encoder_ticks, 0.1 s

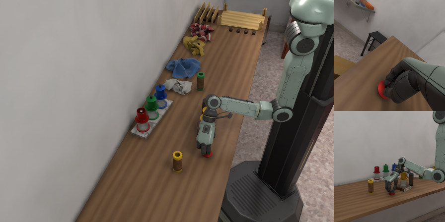R joints 35 -7 110 35 -91 -69, 434 -99 883, 0 0 -100, 78 63 0, 5, tips 20 43 148, 31 66 150, 8 66 150, -13 48 74. Torso joints 765. Base. Camera 1110 680 2180, -35 -62 -70, -86 52 -3
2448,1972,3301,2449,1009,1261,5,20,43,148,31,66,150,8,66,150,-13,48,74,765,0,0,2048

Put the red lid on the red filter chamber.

2452,1985,3328,2451,976,1280,0,20,51,145,30,61,148,8,62,148,-13,49,71,765,0,0,2048
